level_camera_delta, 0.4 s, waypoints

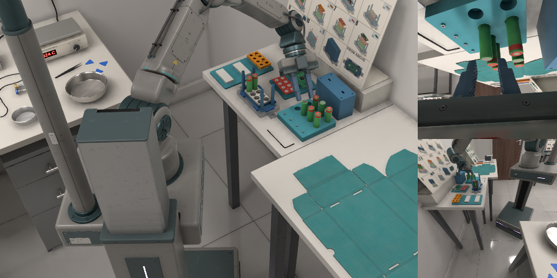R 228 1011 1189, 17 70 -69, 97 0 24, 28. Base. Camera 1899, -4 70 71, 100 6 0

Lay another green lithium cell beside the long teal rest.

R499524501500500500500 B500500500
